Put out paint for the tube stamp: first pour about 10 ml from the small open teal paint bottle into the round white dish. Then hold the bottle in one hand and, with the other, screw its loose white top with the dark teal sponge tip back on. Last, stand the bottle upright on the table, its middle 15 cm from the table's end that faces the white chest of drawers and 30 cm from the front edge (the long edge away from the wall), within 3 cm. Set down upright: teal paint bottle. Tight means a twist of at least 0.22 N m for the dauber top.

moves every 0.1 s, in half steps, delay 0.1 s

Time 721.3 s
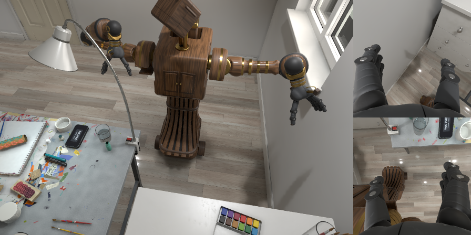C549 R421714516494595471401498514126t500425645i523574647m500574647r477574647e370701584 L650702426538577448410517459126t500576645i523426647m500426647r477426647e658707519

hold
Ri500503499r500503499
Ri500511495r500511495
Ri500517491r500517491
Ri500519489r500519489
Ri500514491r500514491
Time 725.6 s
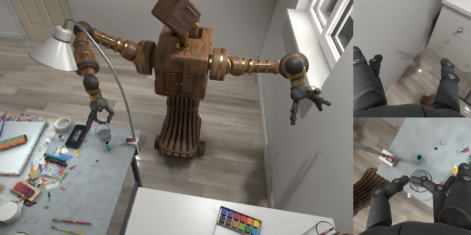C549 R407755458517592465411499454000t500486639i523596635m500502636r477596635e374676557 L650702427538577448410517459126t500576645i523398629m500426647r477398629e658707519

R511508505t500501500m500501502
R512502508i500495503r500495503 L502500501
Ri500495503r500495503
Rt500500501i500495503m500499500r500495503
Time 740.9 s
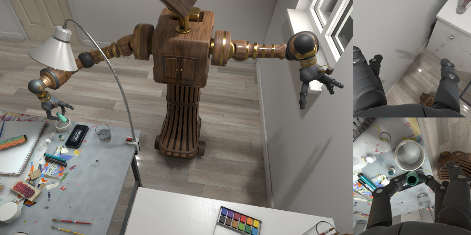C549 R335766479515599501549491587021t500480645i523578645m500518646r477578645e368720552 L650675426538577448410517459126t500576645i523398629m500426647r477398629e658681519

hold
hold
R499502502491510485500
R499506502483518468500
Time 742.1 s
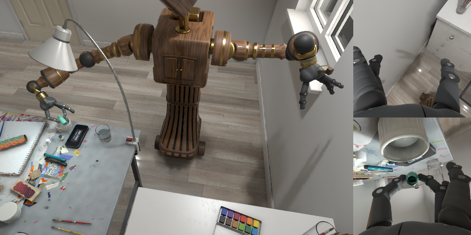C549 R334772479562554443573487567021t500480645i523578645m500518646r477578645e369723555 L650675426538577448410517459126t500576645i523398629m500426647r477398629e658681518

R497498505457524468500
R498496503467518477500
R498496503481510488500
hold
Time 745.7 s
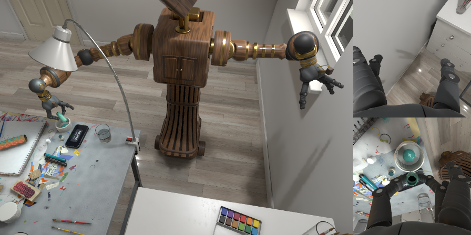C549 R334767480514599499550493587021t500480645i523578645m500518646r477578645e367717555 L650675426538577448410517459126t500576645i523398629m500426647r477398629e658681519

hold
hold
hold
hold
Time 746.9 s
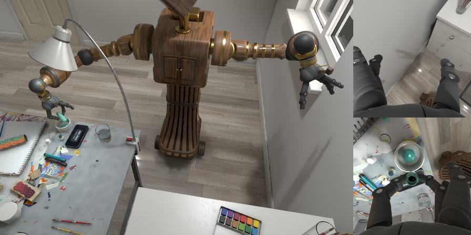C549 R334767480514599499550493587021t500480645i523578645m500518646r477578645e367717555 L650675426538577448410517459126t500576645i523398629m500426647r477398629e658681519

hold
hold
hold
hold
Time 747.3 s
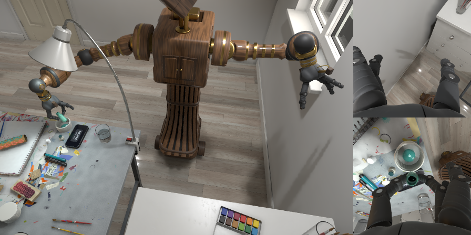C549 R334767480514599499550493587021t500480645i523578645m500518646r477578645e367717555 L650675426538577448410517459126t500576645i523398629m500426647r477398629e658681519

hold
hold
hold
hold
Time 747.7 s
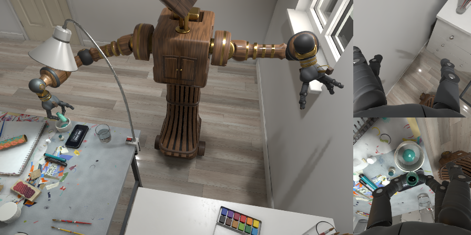C549 R334767480514599499550493587021t500480645i523578645m500518646r477578645e367717555 L650675426538577448410517459126t500576645i523398629m500426647r477398629e658681519

hold
hold
hold
hold
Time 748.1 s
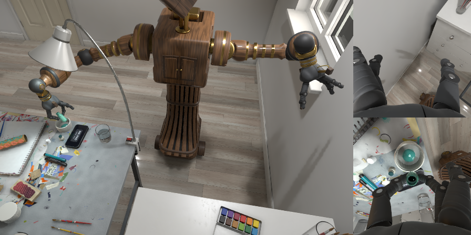C549 R334767480514599499550493587021t500480645i523578645m500518646r477578645e367717555 L650675426538577448410517459126t500576645i523398629m500426647r477398629e658681519

hold
hold
hold
hold
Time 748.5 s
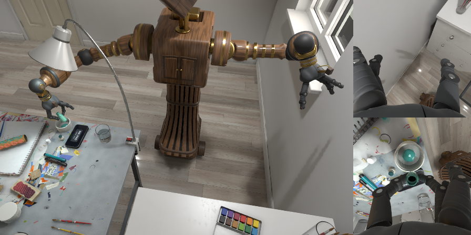C549 R334767480514599499550493587021t500480645i523578645m500518646r477578645e367717555 L650675426538577448410517459126t500576645i523398629m500426647r477398629e658681519

hold
hold
hold
hold
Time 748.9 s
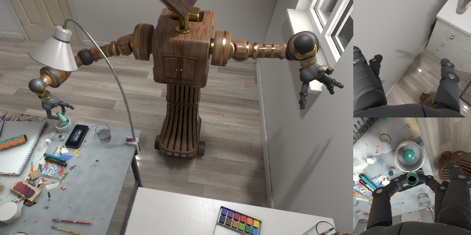C549 R334767480514599499550493587021t500480645i523578645m500518646r477578645e367717555 L650675426538577448410517459126t500576645i523398629m500426647r477398629e658681519

hold
hold
hold
hold
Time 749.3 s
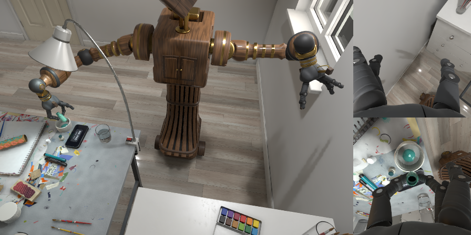C549 R334767480514599499550493587021t500480645i523578645m500518646r477578645e367717555 L650675426538577448410517459126t500576645i523398629m500426647r477398629e658681519

hold
hold
hold
hold
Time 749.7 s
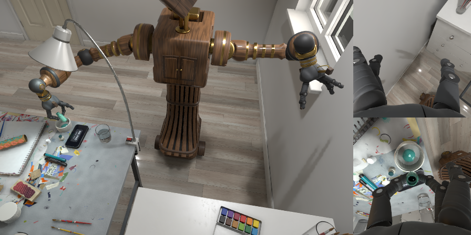C549 R334767480514599499550493587021t500480645i523578645m500518646r477578645e367717555 L650675426538577448410517459126t500576645i523398629m500426647r477398629e658681519

R509496494500496500500 L484510495502506504500t500495500m500505500
R520492487498490499500 L464522489504514509500t500488500m500512500e499516487
R532490475494484498500 L443536485505522515500m500512500e496548465
R542486467490478496500 L424548478505528518500t500490499m500511499e497534475
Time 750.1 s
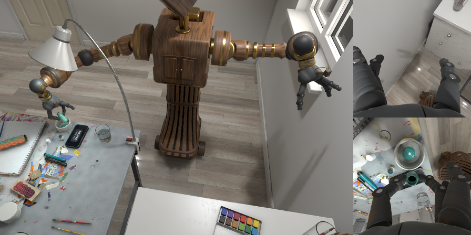C549 R336766479515599500547494588021t500480645i523578645m500518646r477578645e368718555 L646677425533579448408515464122t500571646i523398629m500431647r477398629e658682518

R553482461489472495500 L412556475506532520500t500492500m500511500e500496500
R560480458487468494500 L405556478507534523500t500493500m500511500e500490507
R563480457484466495500 L403556481506536528500t500494500m500512500e499504497
R567480455483466494500 L404560479505536529500t500494500m500512500e496538476
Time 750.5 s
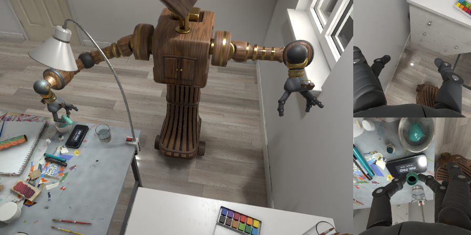C549 R348762471518598495528500596021t500480645i523578645m500518646r477578645e369722552 L627689420508584447401501487097t500560645i523398629m500446647r477398629e658685515

R568478453483468494500 L405562478503536528500t500493499m500512500e490570460
R568478453483468496500 L403560477502536530500t500492499m500512500e485588453
R567480455482466495500 L401558480501536532500t500491500m500512500e478588456
R567482457482466495500 L400558482500534531500t500491500m500505500
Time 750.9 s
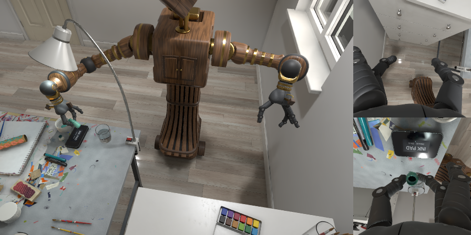C549 R363758461524596488503512599021t500480645i523578645m500518646r477578645e371727547 L605703415476584451403480514076t500553645i523398629m500459647r477398629e655698508

R567480457481468497500 L401558484499534532500t500491500m500505500
R567480457481468497500 L401560484497534534500t500491500m500504500
R569482458481468497500 L403560486496532533500t500491500
R570482457479468499500 L402558487496532533500t500493500m500501500
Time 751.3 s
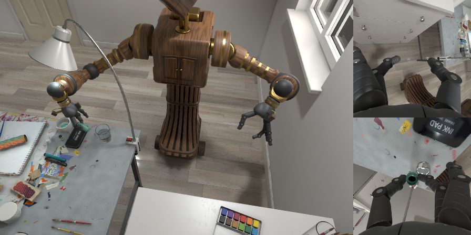C549 R378754451530593481478526594021t500480645i523578645m500518646r477578645e376734539 L582716412445574461417458538059t500544645i523398629m500467647r477398629e647719499

R569484459479468499500 L399556488496530533500t500492499i500501501m500513497r500501501
R569486459481468497500 L396556488495530535500t500497500i500500499m500501500r500500499
R571488460479468499500 L397556491495530535500t500495500
R572488461479468499500 L397554491494528532500
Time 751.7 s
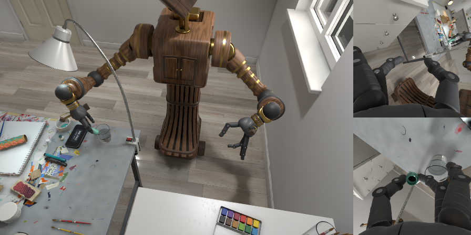C549 R394750442537590475457540581021t500480645i523578645m500518646r477578645e383741530 L559728409420555475442442557044t500536645i523398630m500474645r477398630e629742492

R572490461478470498500 L397552491495528530500i500496496r500496496
R572494461476470497500 L394552492495528530500i500496496r500496496
R571498462476468497500 L392550495495528530500i500496496r500496496
R573500463476468497500 L392548495495528530500i500496496r500496496
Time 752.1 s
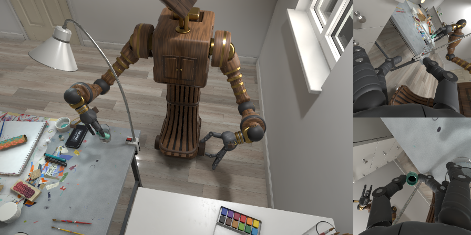C549 R410748433544585470440553561021t500480645i523578645m500518646r477578645e392747521 L536740407406533492471434569046t500533645i523400632m500470647r477400632e604759487

R573502463474468496500 L392548495495528527500i500496496r500496496
R573506463474468496500 L391546497495526527500i500496496r500496496
R573510463474470493500 L388542500495526527500
R572512465472470492500 L389540503496524526500
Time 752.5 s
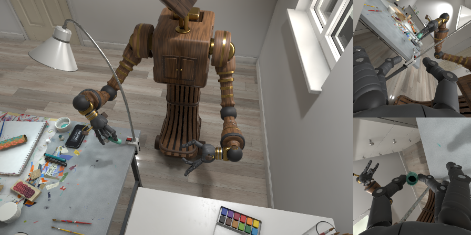C549 R426749425555577468430563533021t500480645i523578645m500518646r477578645e404753513 L512750406401511513502434575045t500533645i523401632m500470647r477401632e578763481

R564514470474474493500 L397536506497520524500
R558514475477478495500 L407532505498516522500i500496496r500496496
R552512478480480494500 L413526506497512519500
R543508480482484495500 L420520511498510515500
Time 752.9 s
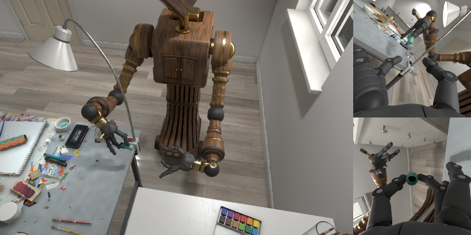C549 R441752418565567466430571506021t500480645i523578645m500518646r477578645e415758509 L489758406405492529527439574045t500533645i523401633m500470647r477401633e559756474

R534506484486488496500 L426516512497508512500i500496496r500496496
R526506488489490498500 L440510509496504510500
R520504491492492497500 L457506508498502506500
R512502496 L481504504i500496496r500496496
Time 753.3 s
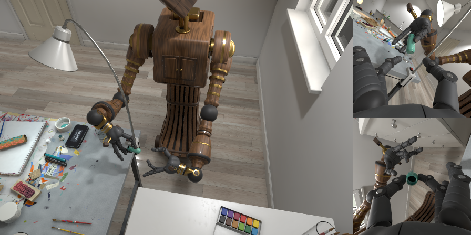C549 R449753414571562466432573490021t500480645i523578645m500518646r477578645e421760507 L472761409408482535539444574045t500533645i523402633m500470647r477402633e548745467

L494500501
R500498500499500502500
hold
Li500496496r500496496
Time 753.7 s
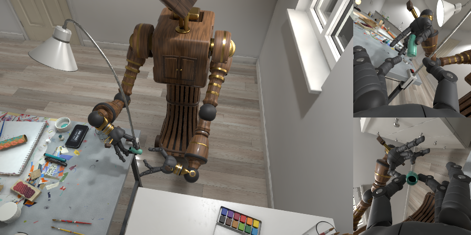C549 R451754414572561466433573488021t500480645i523578645m500518646r477578645e422760507 L470761409408481535540445573045t500533645i523402633m500470647r477402633e547743466

hold
hold
Li500494494
Lr500496496
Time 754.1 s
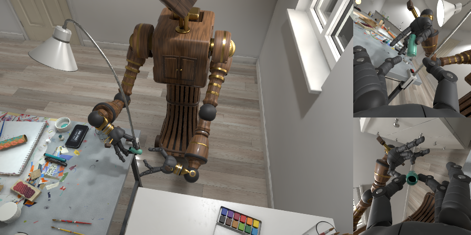C549 R451754414572561466433573488021t500480645i523578645m500518646r477578645e422760507 L470761409408482535539445573045t500533645i523402633m500470647r477402633e547743466

L497498501
L483494504498500499500i500496496
L466488509498502496500
L459488512
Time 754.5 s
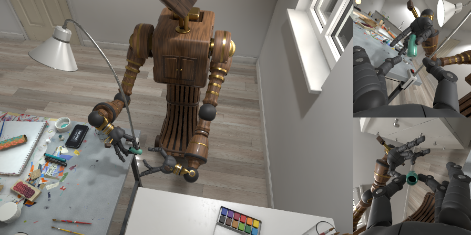C549 R451754414572561466433573488021t500480645i523578645m500518646r477578645e422760507 L468761409408482535539445574045t500533645i523401632m500470647r477402634e546743466

L460490515r500496496
L465492514
L472494511i500496496
L484496506
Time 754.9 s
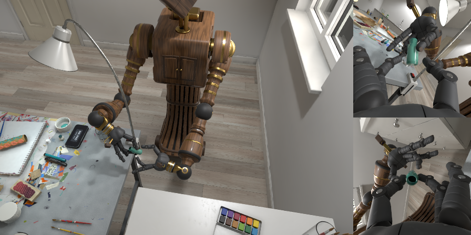C549 R451754414572561466433573488021t500480645i523578645m500518646r477578645e422760507 L460759412408483536539445574045t500533645i523402633m500470647r477403634e541743468

hold
Lr500496497
Li500496496
Lt500496500m500504500r500495495
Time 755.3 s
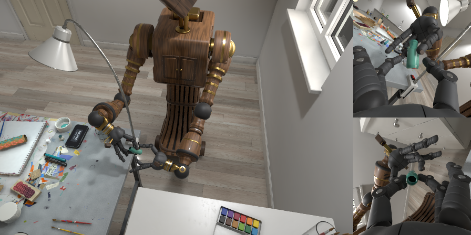C549 R451754414572561466433573488021t500480645i523578645m500518646r477578645e422760507 L458759413408483536539445574045t500533645i523402633m500470647r477403634e540743468

Lt500495500m500505500
Lt500495500m500505500
Lt500495500m500505500
Lt500495500m500505500
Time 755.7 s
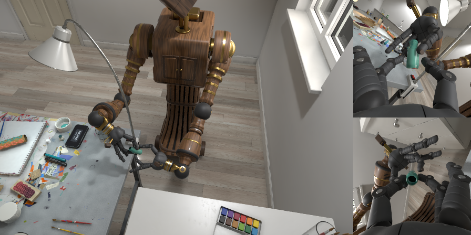C549 R451754414572561466433573488021t500480645i523578645m500518646r477578645e422760507 L458759413408483536539445574038t500529645i523402633m500474647r477401633e540743468

Lt500495500i500495496m500505500
Lt500495500m500505500
Lt500495500m500505500
Lt500495500m500505500
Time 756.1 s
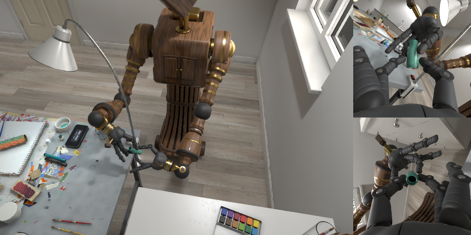C549 R451754414572561466433573488021t500480645i523578645m500518646r477578645e422760507 L458759413408483536539445574027t500524645i523400632m500479647r477402633e540743468

Lt500499500m500501500
Lt500491497i500501500m500514495r500497497
Lt500481492i500503503m500528486r500500499
Lt500474488i500506505m500537479r500503502
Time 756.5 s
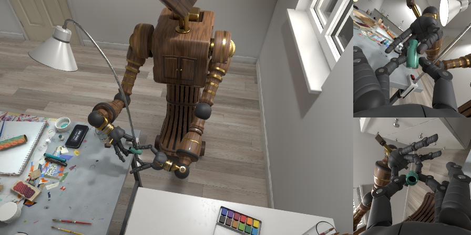C549 R451754414572561466433573488021t500480645i523578645m500519646r477578645e422760507 L458759413408483536539445574024t500522645i523399631m500481647r477402633e540743468

Li500507505m500535481r500504503
Li500507505m500535481r500504503
Li500507505r500502501
Li500507504r500501501
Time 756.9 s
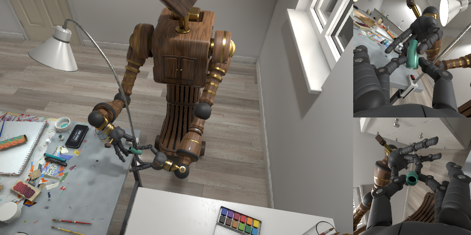C549 R451754414572561466433573488021t500480645i523578645m500519646r477578645e422760507 L458759413408483536539445574020t500521644i523407637m500482646r477410639e540743468

Li500507504
hold
Li500506503
hold
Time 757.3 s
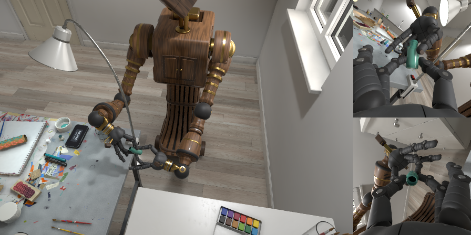C549 R451754414572561466433573488021t500480645i523578645m500519646r477578645e422760507 L458759413408483536539445573020t500521644i523415642m500482646r477412641e540743468

Li500505502
Li500504502
hold
hold
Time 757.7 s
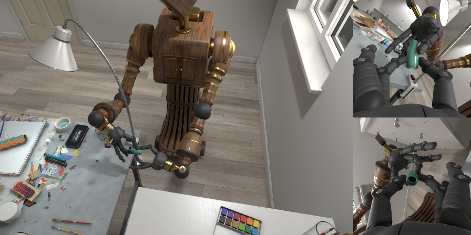C549 R451754414572561466433573488021t500480645i523578645m500519646r477578645e422760507 L458759413408483536539445574020t500521644i523420644m500482646r477412641e540743468

hold
hold
hold
Rt500508498m500487496
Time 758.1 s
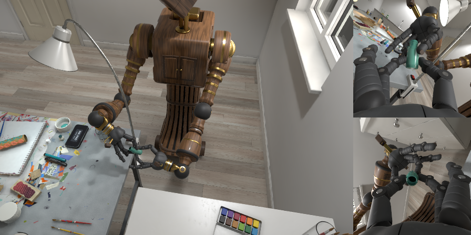C549 R451754414572561466433573488021t500480645i523578645m500519646r477578645e422760507 L458759413408483536539445574020t500521644i523422645m500482646r477412641e540743468

Rt500501500m500499500
Rt500498500m500501500
Rt500497500m500502500
Rt500496499m500503499
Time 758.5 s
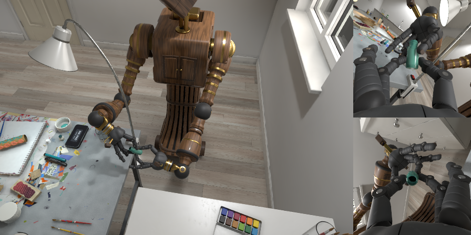C549 R451754414572561466433573488024t500479645i523578645m500520647r477578645e422760507 L458759413408483536539445574020t500520644i523422645m500482646r477412641e540743468

Rt500492500i500507497m500508500r500507497
Rt500492500i500516491m500508500r500516491
Ri500516490m500506500r500516490
Ri500513491r500513491
